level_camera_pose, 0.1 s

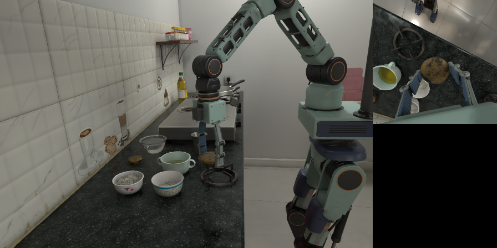R 56 346 765, 0 100 0, 48 0 -87, 79. Base. Camera 501, -2 29 96, 100 6 0
R514586441500600500548500413079 B500500500

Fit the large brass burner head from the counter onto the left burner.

R515580453500600500543500410073
